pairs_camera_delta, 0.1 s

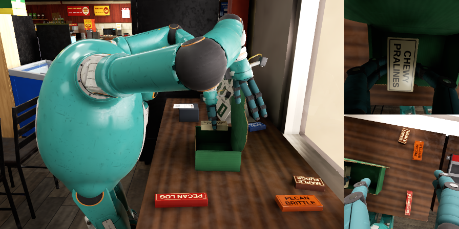R 226 -25 807, 31 88 35, 18 31 -93, 126, tips 0 -75 145, 12 74 146, -12 74 146. L 175 38 1136, 16 94 31, -7 32 -94, 51, tips 0 34 145, 12 -34 147, -12 -34 147. Base. Camera 527, -1 -95 -32

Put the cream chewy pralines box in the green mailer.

R: position x=+0 y=+1 z=+0 rotation rx=+0.0 ry=+0.0 rz=+0.1 thumb thumb_x=+0 thumb_y=+0 thumb_z=+0 index index_x=+0 index_y=+0 index_z=+0 middle middle_x=+0 middle_y=+0 middle_z=+0 | L: position x=-1 y=+20 z=+7 rotation rx=+0.0 ry=+0.0 rz=+0.0 grip=-15 thumb thumb_x=+0 thumb_y=-9 thumb_z=-1 index index_x=+0 index_y=+7 index_z=-1 middle middle_x=+0 middle_y=+7 middle_z=-1 | base forward=+0 left=+0 turn_left=+0.0
